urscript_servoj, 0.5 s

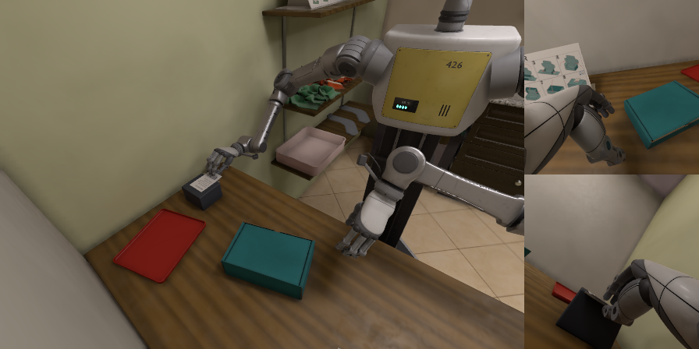R joints -32 61 -10 95 68 42 -9, 416 -666 945, 84 -11 -53, 53 -7 85, 8, tips 16 37 134, 25 60 136, 7 60 135, -11 61 131. L joints 57 29 -75 122 24 -87 117, 537 -78 1041, -3 -40 -92, -99 -15 9, 69, tips 12 -8 134, 24 -93 136, 7 -94 136, -11 -94 131. Torso joints 859. Base. Camera 985 -14 1599, -63 -45 -63, -53 85 -7
servoj([-0.5592, 1.0579, -0.1688, 1.6545, 1.1928, 0.7370, -0.1572]) # right
rq_move(236) # right
set_thumb([0.016, 0.037, 0.134]) # right
set_index([0.025, 0.060, 0.136]) # right
set_middle([0.007, 0.060, 0.135]) # right
set_ring([-0.011, 0.061, 0.131]) # right
servoj([0.9909, 0.5008, -1.3114, 2.1335, 0.4176, -1.5211, 2.0392]) # left
rq_move(84) # left
set_thumb([0.012, -0.008, 0.134]) # left
set_index([0.024, -0.093, 0.136]) # left
set_middle([0.007, -0.094, 0.136]) # left
set_ring([-0.011, -0.094, 0.131]) # left
set_torso([0.859])
set_base([0.000, 0.000, 0.0000])

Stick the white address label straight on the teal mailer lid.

servoj([-0.5981, 1.0926, -0.0990, 1.7308, 1.2616, 0.6856, -0.2009]) # right
rq_move(255) # right
set_thumb([0.018, 0.043, 0.135]) # right
set_index([0.025, 0.055, 0.136]) # right
set_middle([0.007, 0.055, 0.135]) # right
set_ring([-0.011, 0.056, 0.131]) # right
servoj([0.9918, 0.5012, -1.3104, 2.1350, 0.4190, -1.5225, 2.0393]) # left
set_base([0.000, 0.000, 0.0003])
